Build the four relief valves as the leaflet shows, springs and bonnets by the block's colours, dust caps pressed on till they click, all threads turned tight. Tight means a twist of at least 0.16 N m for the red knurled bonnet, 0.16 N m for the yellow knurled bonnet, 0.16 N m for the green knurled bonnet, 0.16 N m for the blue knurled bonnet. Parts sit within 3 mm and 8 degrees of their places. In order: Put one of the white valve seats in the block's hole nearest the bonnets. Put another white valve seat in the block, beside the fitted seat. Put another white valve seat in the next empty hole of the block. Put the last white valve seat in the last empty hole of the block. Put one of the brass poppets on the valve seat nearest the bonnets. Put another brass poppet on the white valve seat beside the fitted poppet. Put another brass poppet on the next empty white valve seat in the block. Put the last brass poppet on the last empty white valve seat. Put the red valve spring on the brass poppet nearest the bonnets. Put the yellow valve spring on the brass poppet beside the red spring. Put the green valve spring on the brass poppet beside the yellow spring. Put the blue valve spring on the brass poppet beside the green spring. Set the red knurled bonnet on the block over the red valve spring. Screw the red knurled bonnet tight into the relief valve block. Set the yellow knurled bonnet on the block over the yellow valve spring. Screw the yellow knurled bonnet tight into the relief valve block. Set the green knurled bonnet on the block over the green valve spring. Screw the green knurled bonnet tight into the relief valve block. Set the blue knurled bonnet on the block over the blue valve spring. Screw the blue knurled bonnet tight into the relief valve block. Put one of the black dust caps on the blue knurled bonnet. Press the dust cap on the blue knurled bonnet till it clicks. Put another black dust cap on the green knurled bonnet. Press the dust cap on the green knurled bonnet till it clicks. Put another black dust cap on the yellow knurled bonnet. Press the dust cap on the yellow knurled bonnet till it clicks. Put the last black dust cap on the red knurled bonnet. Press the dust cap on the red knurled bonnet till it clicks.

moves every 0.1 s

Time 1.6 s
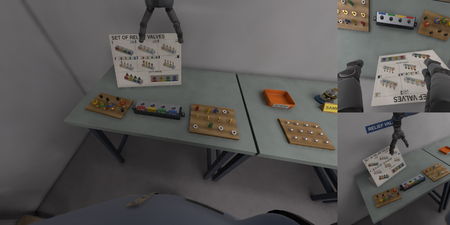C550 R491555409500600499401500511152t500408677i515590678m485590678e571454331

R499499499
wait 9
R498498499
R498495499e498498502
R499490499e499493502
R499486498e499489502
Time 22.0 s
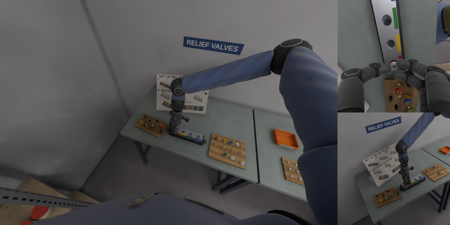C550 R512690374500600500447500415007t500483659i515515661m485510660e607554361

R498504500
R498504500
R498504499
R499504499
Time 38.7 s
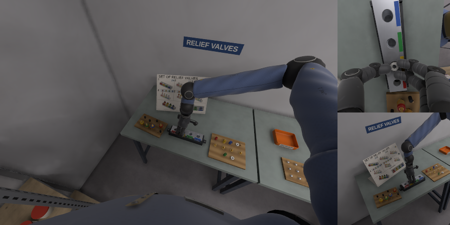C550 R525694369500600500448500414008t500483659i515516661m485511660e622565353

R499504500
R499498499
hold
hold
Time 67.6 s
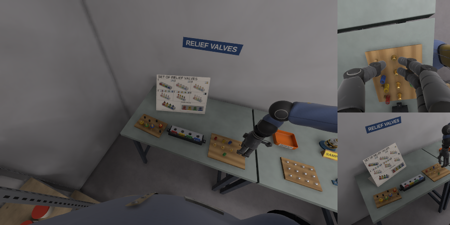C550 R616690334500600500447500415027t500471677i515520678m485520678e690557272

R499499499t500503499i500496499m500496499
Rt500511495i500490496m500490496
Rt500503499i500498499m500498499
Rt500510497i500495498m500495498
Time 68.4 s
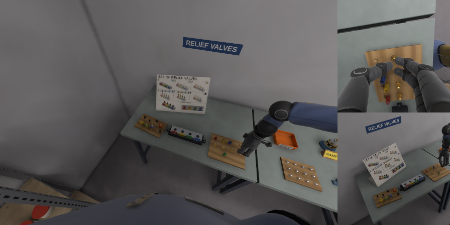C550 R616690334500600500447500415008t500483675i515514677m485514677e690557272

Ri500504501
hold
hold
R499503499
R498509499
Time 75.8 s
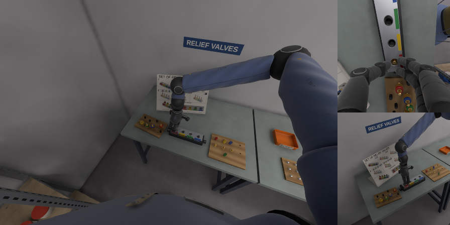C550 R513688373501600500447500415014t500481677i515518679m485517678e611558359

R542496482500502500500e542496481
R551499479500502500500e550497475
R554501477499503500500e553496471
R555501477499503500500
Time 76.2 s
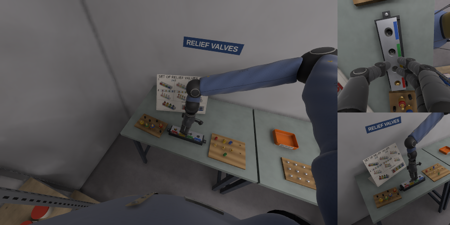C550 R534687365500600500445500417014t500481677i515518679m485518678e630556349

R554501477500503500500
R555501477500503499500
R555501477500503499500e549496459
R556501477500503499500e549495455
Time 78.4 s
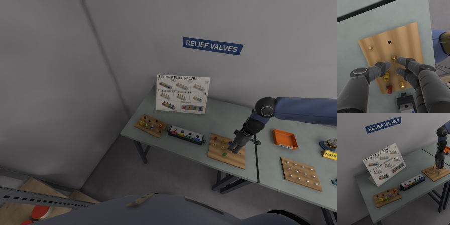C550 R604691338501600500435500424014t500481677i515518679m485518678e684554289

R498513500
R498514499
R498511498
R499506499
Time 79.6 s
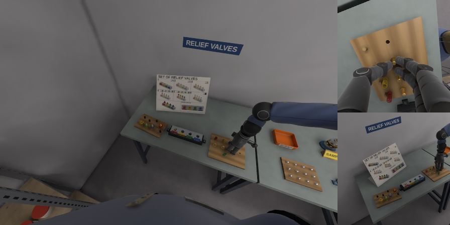C550 R603698338500600500435499424003t500486677i515513679m485512678e684558289

Ri500499499m500495500
Rt500504498i500495498m500499499
Rt500506498m500500499
R499497500e501497499
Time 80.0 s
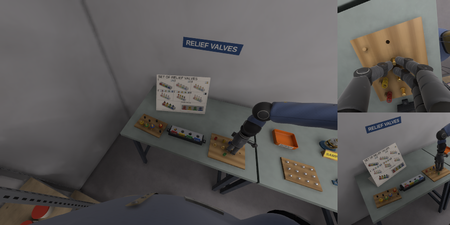C550 R603698338500600500435499424001t500487677i515513679m485509677e684558290

R498490500e502493498
R494482501i500494498
R482475506500499499500t500503499
R467473512
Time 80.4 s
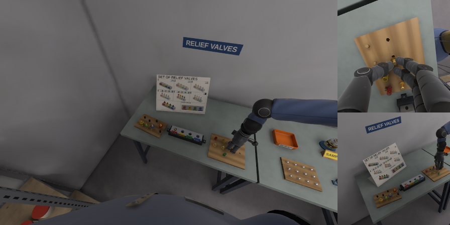C550 R600692340500600500435500424001t500488677i515513679m485509677e682555292

R453479518500498500500e476493543
R444488523500497500500e468496554
R440495523500496500500e462500557
R441497523500496500500e459502554
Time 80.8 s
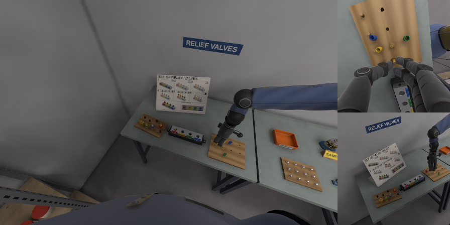C550 R579686348500600500438500421001t500488677i515513679m485509677e669553314

R441496522500496500500e457502551
R440497522500496500500e455506548
R441496522500497501500e453504543
R441497522500497501500e453502540
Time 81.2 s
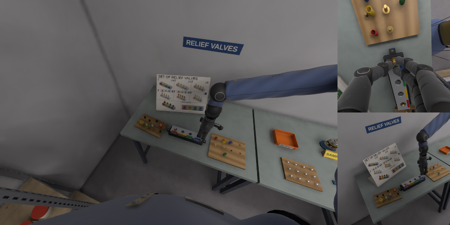C550 R554685358500600499443499418001t500488677i515513679m485509677e648553336

R443497522501496500500
R447498520501497500500
R454497517500498501500
R462500514500498501500
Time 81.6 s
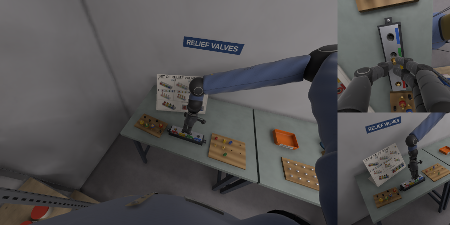C550 R532684367500600499446499416001t500488677i515513679m485509677e629554350

R473502510
R482502506501499500500
R490501503
R495501501e495501502
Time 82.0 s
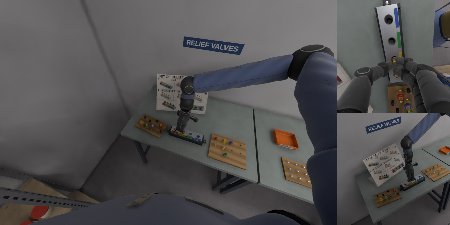C550 R524685370500600499448500415001t500488677i515513679m485509677e621556354

R497501500e500500500
hold
hold
hold
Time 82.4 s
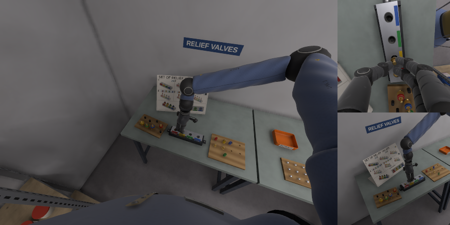C550 R523687370500600500448500415001t500488677i515513679m485509677e620557355

hold
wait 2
R499500498
R500502497
R500504497
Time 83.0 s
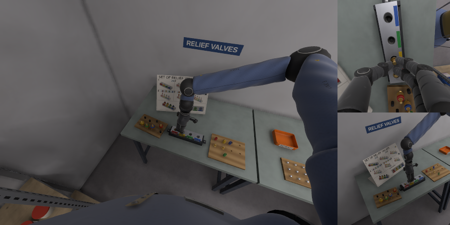C550 R523688370500600500448500415001t500488677i515513679m485509677e620557355

R499504499
R499504499
R499504499
R499503499
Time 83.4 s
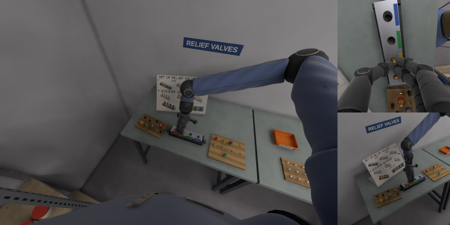C550 R523690370500600500448500415001t500488677i515513679m485509677e620559354

hold
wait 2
Rt500502499i500497499
Rt500499500i500499500
Rt500498500i500502500m500502500
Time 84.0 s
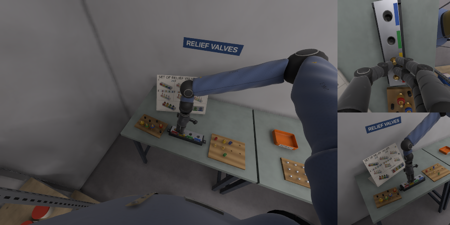C550 R523691370500600500448500415001t500487677i515513679m485509677e620559354

Rt500497500i500503500m500503500
Rt500497500i500504500m500505500
Rt500495499i500505499m500506500
Ri500503499
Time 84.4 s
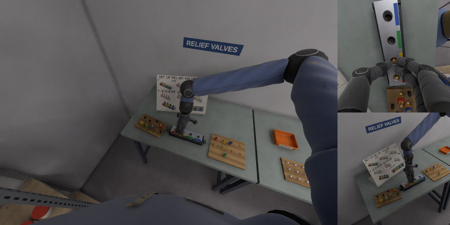C550 R523691370500600500448500415009t500483677i515517679m485514677e620559354

Ri500501499m500504501
Rt500499500
hold
R501496498i500499500
R505492496
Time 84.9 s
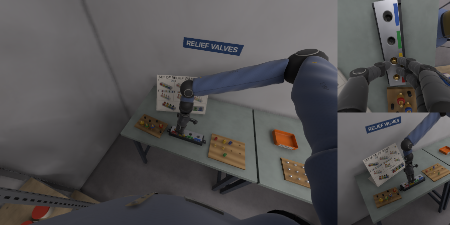C550 R524690370500600500448500415014t500481676i515518678m485517678e621559354

R515491492500497500500
R529494486500493499500
R542498480500489499500e539492478
R550501476500485500500e545492471
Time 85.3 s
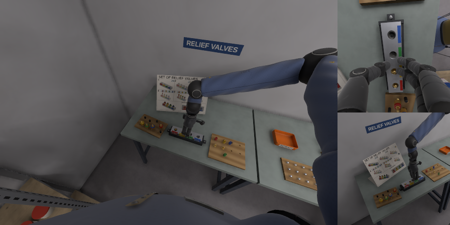C550 R536688365500600500456500410014t500481676i515517678m485517678e632556348

R553502475500483500500
R554503475500482500500
R551503476500483499500
R549502476499485499500e541497461
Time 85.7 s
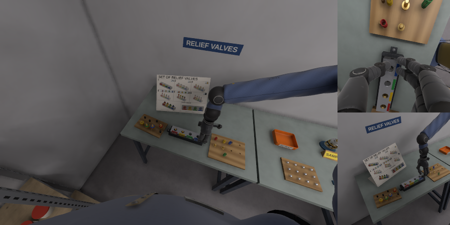C550 R558689355500600500480500402014t500481676i515517678m485517678e652554333

R542502480499488499500e537495465
R535501483500490500500e530497467
R526500488500493500500e524498473
R518500490500496499500
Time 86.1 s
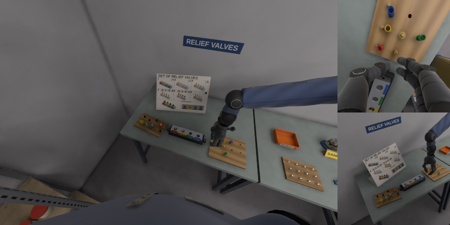C550 R574688348499600500496500400014t500481676i515517678m485517678e665550320

R511498495
R506501496
hold
R500499498
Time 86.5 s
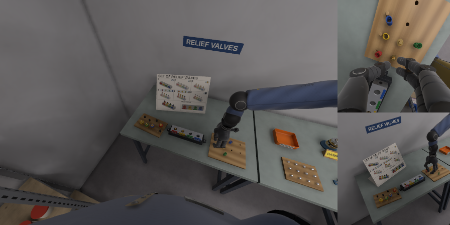C550 R578689346500600500497500400014t500481676i515517678m485517678e667550317

hold
hold
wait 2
R498503501
R498509501
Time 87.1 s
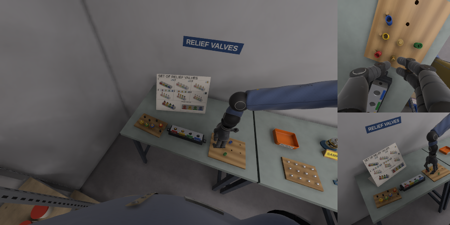C550 R577690347500600500497500400014t500481676i515517678m485517678e667551317

R499513501
R499513500
R499510499
R499506499500500500500
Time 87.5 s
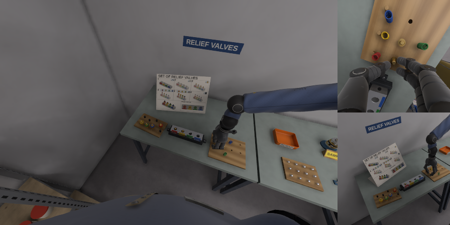C550 R577695347500600500497500400014t500481676i515517678m485517678e666555318

hold
hold
hold
Rt500505500i500494500m500495500
hold
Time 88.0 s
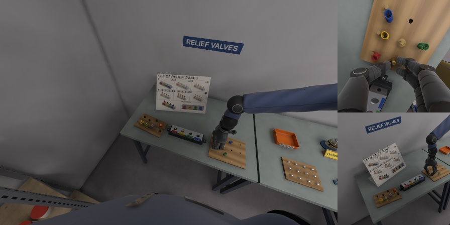C550 R577696347500600500497500400010t500483676i515515678m485515678e666555318

Rt500505500i500494500m500495500
R499499499t500505500i500494500m500495500
Rt500499500i500499500m500495500
Rt500501500i500498499m500498500
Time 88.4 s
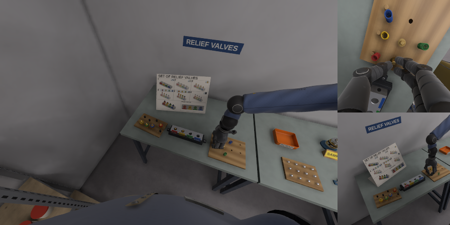C550 R578696347500600500497500400003t500485677i515512679m485510678e666555318

Rt500503499i500496498m500499499
hold
R498495500t500504498m500499499
R496487501i500496499
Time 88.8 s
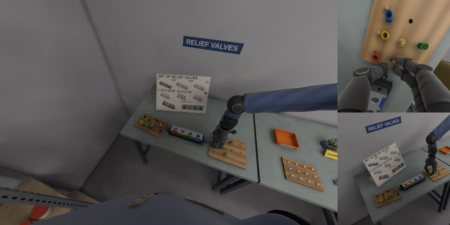C550 R577695347500600500497500400001t500486676i515512679m485509677e666555318

R486481505
R471478511500501500500t500503499e483488522
R456479517500503500500
R448482522500504500500
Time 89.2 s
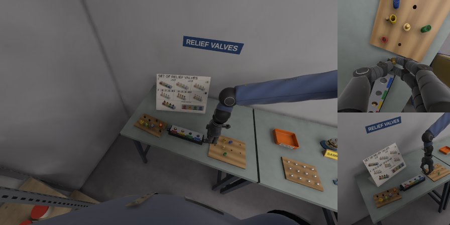C550 R564687353500600500494500400001t500487676i515512679m485509677e658551327

R445485523500504500500e458496540
R447486522500504500500
R452489519500504500500
R460494516e467500525
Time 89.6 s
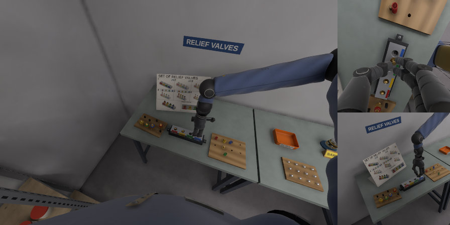C550 R543682361500600500488500401001t500487676i515512679m485509677e640549343

R471499511500502501500i500494498e477502516
R480503507
R488506503
R494504502
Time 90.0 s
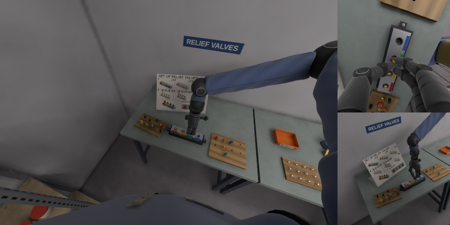C550 R536684365500600499487499401001t500487676i515512679m485509677e632550348

R498503500
hold
R499499499
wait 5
R499499498
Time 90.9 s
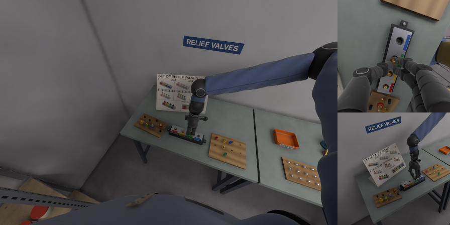C550 R536685365499600500487500401001t500487676i515512679m485509677e632551348

R499501498501500499500
R499503498
R499504498
R500503499
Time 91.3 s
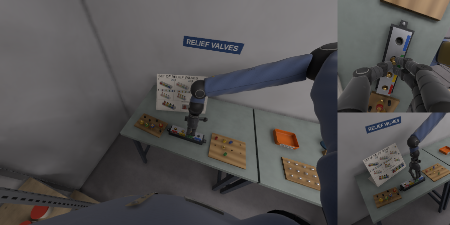C550 R536686364500600500487500401001t500487676i515512679m485509677e631552349

R500503499
R499503499
R498503499
R499502499
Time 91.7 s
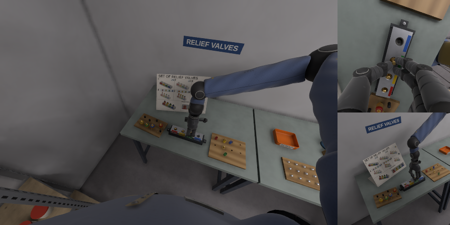C550 R536688364500600500487500401001t500487676i515512679m485509677e631554349

hold
R499499499
hold
hold
Rt500501500i500497499
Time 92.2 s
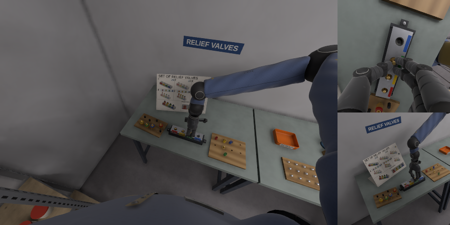C550 R536689364500600500487500401001t500487676i515512679m485509677e631554349

Rt500499500i500499500
Rt500499500i500502500m500502500
Rt500497500i500503500m500503500
Rt500496499i500504499m500505500
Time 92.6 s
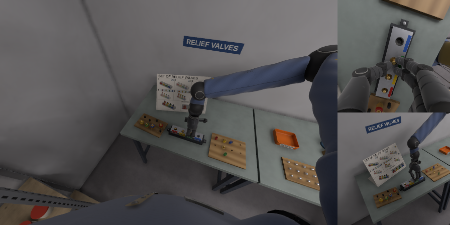C550 R536689364500600500487500401005t500484677i515514679m485510677e631554349

Rt500495499i500506499m500506500
Rt500498500i500504499m500506500
Rm500504501
R501496498
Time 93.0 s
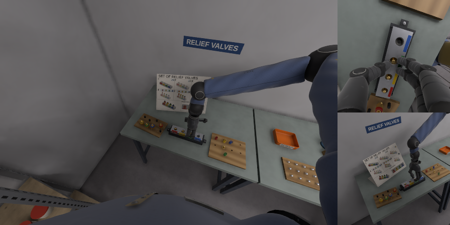C550 R536688364500600500487500401014t500481676i515518678m485517678e631554349

R505492497m500501501
R515491492500499500500i500499500
R529494486500498500500e530492481
R542498481500497500500
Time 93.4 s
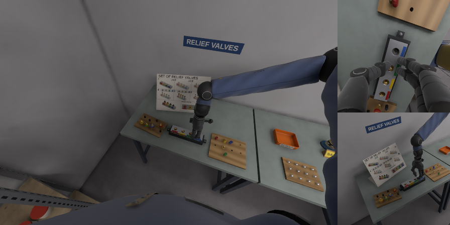C550 R546686360500600501489501401014t500481676i515518678m485517678e638551344

R550500478500496500500
R553502476499495500500
R554503476499495499500e546499457
R551503477500495499500e543498456
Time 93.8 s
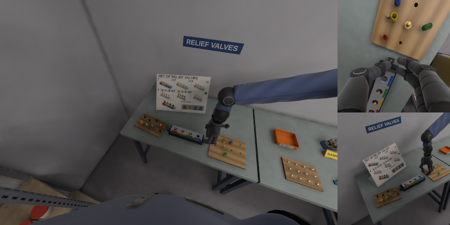C550 R568688351500600500496500400013t500481676i515517678m485517678e657551328

R547502478500495499500e540499455
R542502480500496499500e534500458
R535501485500497500500e528498464
R526501488
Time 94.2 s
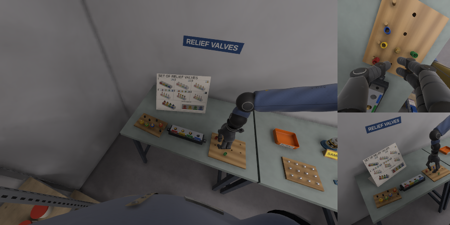C550 R585688344500600500502500400013t500481676i515517678m485517678e672549311

R517498492500499499500
R510500493
R506499496
R503499498500500500500
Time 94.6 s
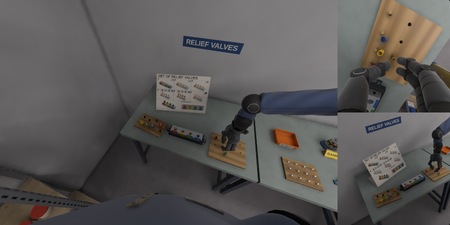C550 R590689342500600500502500400013t500481676i515517678m485517678e676549304

hold
hold
hold
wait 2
R499504499
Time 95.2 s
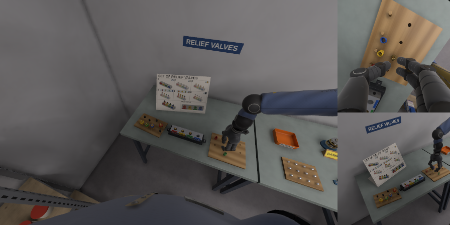C550 R590689342500600500502500400013t500481676i515517678m485517678e676549304

R499509500
R499513500
R499513500
R499510499
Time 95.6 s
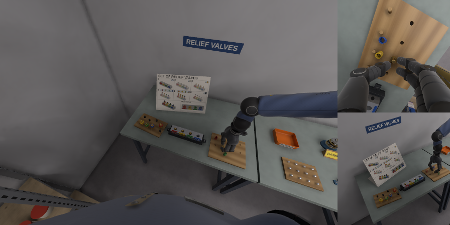C550 R590694342500600500502500400013t500481676i515517678m485517678e675553305

R499506499
hold
hold
hold
